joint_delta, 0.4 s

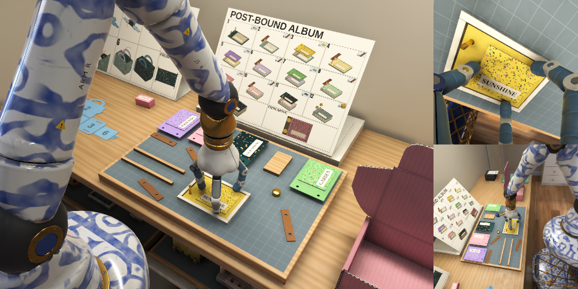R joints 0 29 -10 123 10 28 75, 435 -52 48, 0 0 -100, -2 -100 0, 74, tips 0 -45 147, 39 22 147, -39 22 146. Torso joints 530. Base. Camera -47 -367 658, 65 43 -63, 55 -83 0

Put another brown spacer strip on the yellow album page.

R497493497500498507502505t500498500i502501500m497501500
